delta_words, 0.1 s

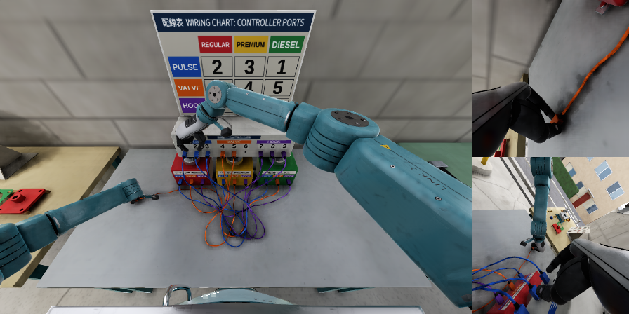R -149 371 400, -8 98 17, -98 -5 -17, 16, tips 15 25 124, 15 69 125, 6 43 74. L -467 648 360, -39 91 -16, 39 0 -92, 2, tips 14 -34 124, 16 -58 125, 6 -44 68. Base. Head 0 46. Camera 663, 0 72 69, 100 0 0

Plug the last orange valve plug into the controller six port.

R right 0 open 1t501500500i500500500m500500500 L left 1 down 1 near 1 tipaway 0 close 2t505474490i505523489m500500497
